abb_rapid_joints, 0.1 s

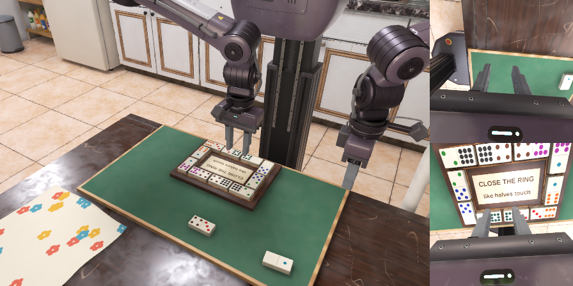R joints 86 9 -112 107 -69 -11 8, 326 15 843, 1 0 -100, -1 -100 0, 37. L joints 93 74 -115 126 -71 -12 50, 338 296 878, 0 0 -100, 100 1 0, 37. Torso joints 758. Base. Camera 947 323 1354, -69 -42 -58, -52 85 0
T_ROB_R: MoveAbsJ [85.7,8.5,-112.0,107.0,-69.2,-11.1,8.2], vmax, fine, tool0;
T_ROB_R: g_MoveTo 37.0;
T_ROB_L: MoveAbsJ [93.4,74.0,-115.5,125.5,-71.2,-12.0,49.7], vmax, fine, tool0;
T_ROB_L: g_MoveTo 36.9;
Set_torso [758.2];
Set_base [0.0,0.0,0.0];

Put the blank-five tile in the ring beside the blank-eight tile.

T_ROB_R: MoveAbsJ [88.2,18.3,-112.7,115.3,-69.4,-11.5,6.0], vmax, fine, tool0;
T_ROB_L: MoveAbsJ [93.4,74.0,-115.5,125.5,-71.2,-12.1,49.6], vmax, fine, tool0;
Set_base [0.1,0.1,0.0];
